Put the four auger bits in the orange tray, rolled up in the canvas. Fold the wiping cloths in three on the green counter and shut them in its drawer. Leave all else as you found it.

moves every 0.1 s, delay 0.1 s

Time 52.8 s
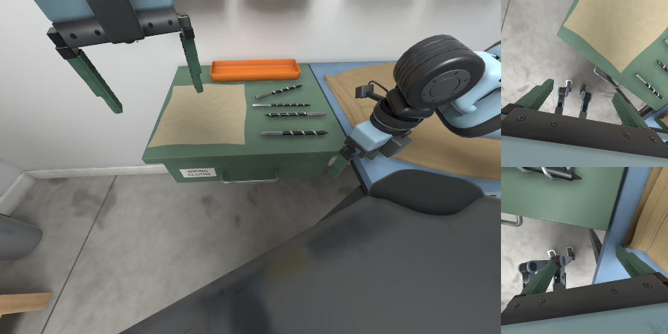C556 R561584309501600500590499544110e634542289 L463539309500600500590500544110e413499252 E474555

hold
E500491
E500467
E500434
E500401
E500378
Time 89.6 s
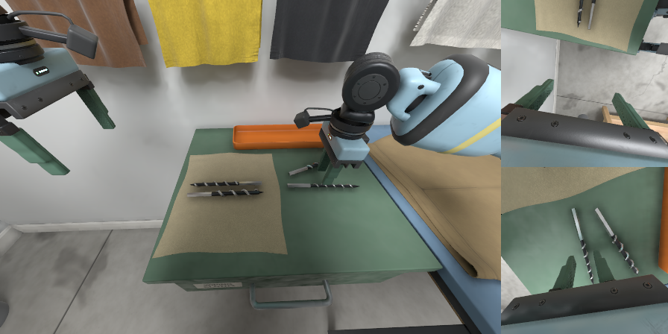C545 R547579320500600501503499600034e610537280 L429546306500600500500500400110e373517260 E500545

R506510499
R504510500500500500497
R502509500500500500497
R500508500
R500509500
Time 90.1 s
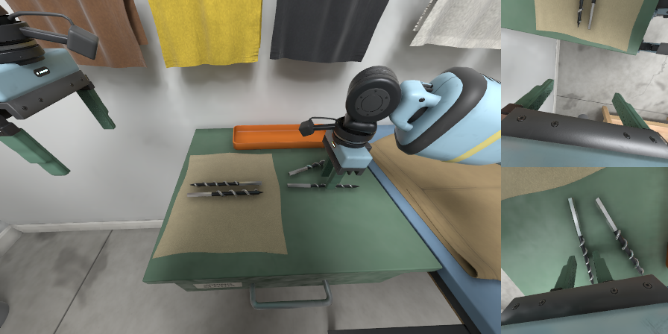C545 R550583319500600501503499600031e613539279 L429546306500600500500500400110e373517260 E500545

R500509500500500500497
R500509500
R500508500
R500505500
hold
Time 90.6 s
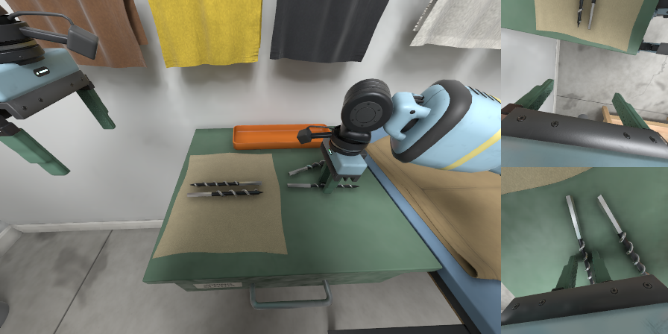C545 R550588319500600500503500600028e613541279 L429546306500600500500500400110e373517260 E500545

hold
R500500500500500500472
hold
hold
hold
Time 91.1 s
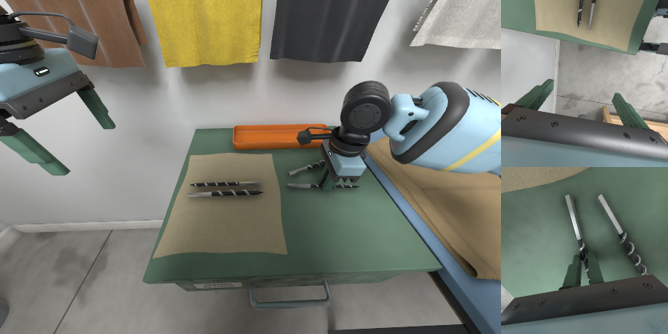C545 R550588319500600500503500600012e613541279 L429546306500600500500500400110e373517260 E500545

hold
hold
R499492500
R498485501
R497482501
R496485500
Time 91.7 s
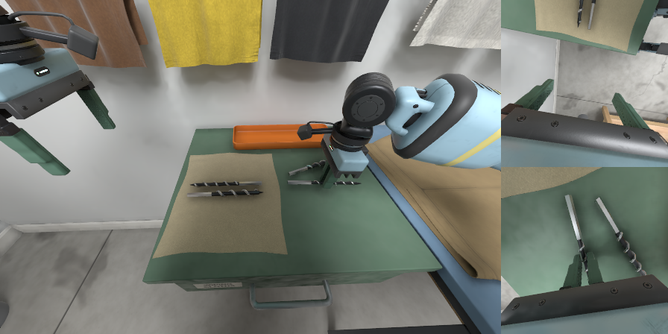C545 R549583320500600500503500600012e612539279 L429546306500600500500500400110e373517260 E500545

R496487501499501499500
R494490501
R490493502500500500500
R486496502500499500500e491495506
R480497503500499500500e484494510
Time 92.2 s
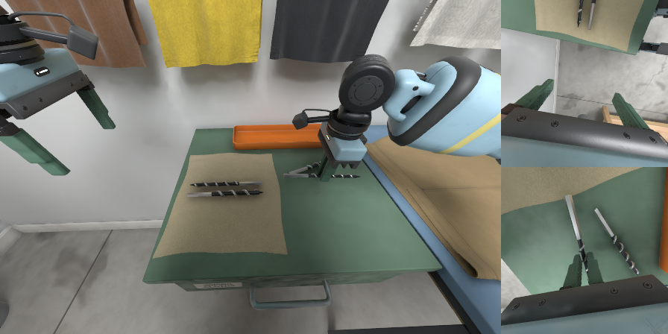C545 R544579320500600500503500600012e608537282 L429546306500600500500500400110e373517260 E500545

R473497503500499500500
R467498504500498500500
R463498505
R459498505
R456498505500499501500
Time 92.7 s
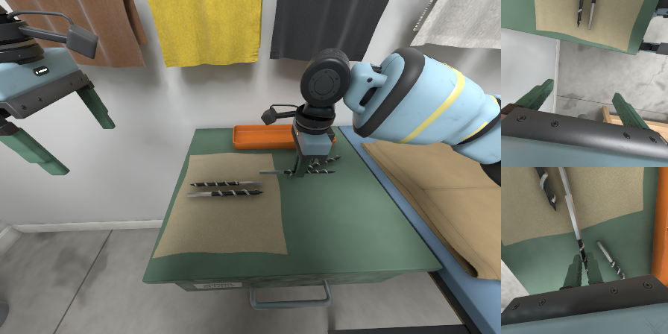C545 R529577323501600500501500600012e597535288 L429546306500600500500500400110e373517260 E500545

R455498505e461493512
R455498505500499500500e459493510
R457498505501499500500
R459500505
R462500505500499501500
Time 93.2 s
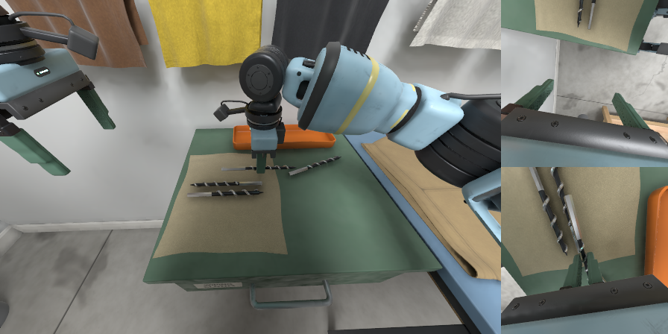C545 R503577326501600500500500600012e571533295 L429546306500600500500500400110e373517260 E500545

R465499504
R471499504500499500500
R478500503500498500500
R484502503
R487505503
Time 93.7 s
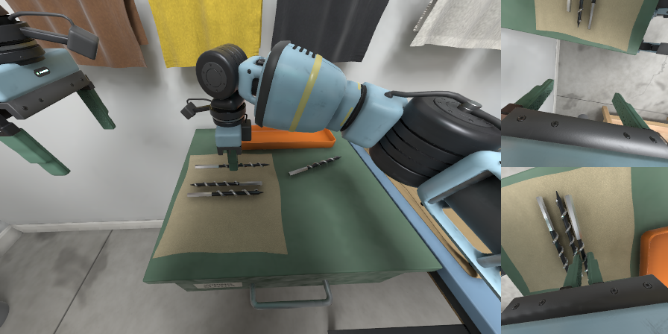C545 R489577328500600499497501600012e556533295 L429546306500600500500500400110e373517260 E500545

R489509503
R490511502
R493512501e493503500
R495511501e495502500
R498510501
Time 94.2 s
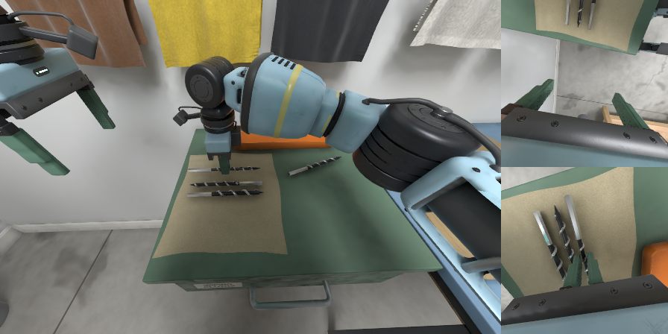C545 R484582329500600500497500600012e551535295 L429545306500600500500500400110e373517260 E500545

R499508500
R500508500
R500507500
R500507500
R500506500
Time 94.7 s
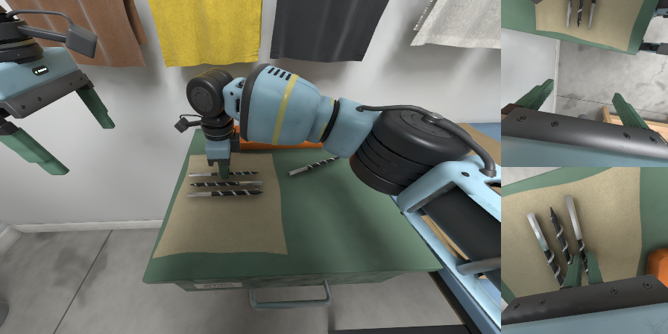C545 R484586330500600500497500600012e551537295 L429545306500600500500500400110e373517260 E500545

hold
R501501500
hold
R500500500
hold
R500500498
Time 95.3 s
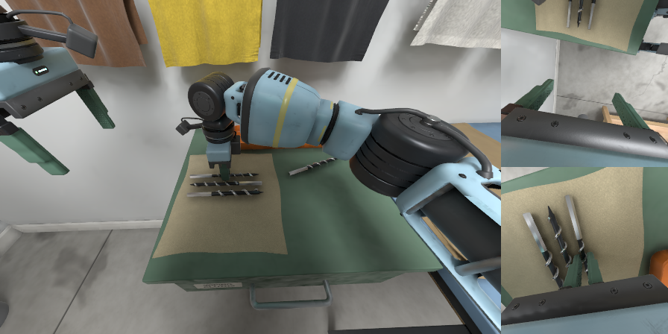C545 R484587330500600500497500600012e551538295 L429545306500600500500500400110e373517260 E500545

R500500496
R500500495
R500500495
R500500496
R500500496
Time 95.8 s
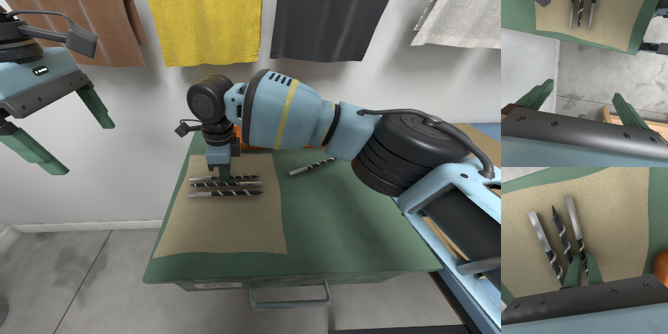C545 R484587327500600500497500600012e552538295 L429545306500600500500500400110e373517260 E500545

R500501495
R500501495
hold
hold
hold
R500500500501501500510
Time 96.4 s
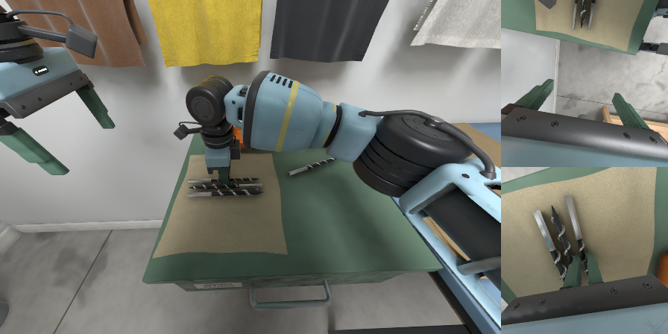C545 R484588326500600500497500600012e553539295 L429545306500600500500500400110e373517260 E500545

R500500500501501500507
R500500500500500500500
hold
hold
hold
R500494500
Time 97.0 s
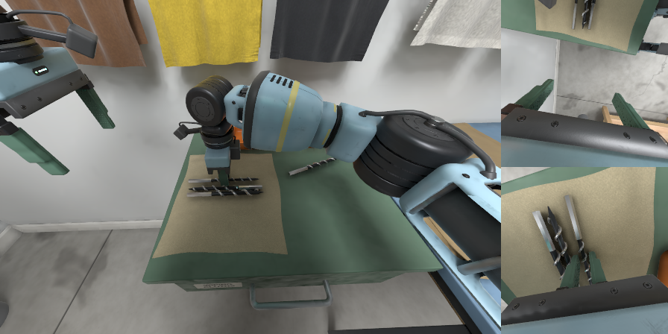C545 R484588326500600500498500600019e553539295 L429545306500600500500500400110e373517260 E500545

R501487500
R501485500
R501487500
R500489500
R501491500500499500503
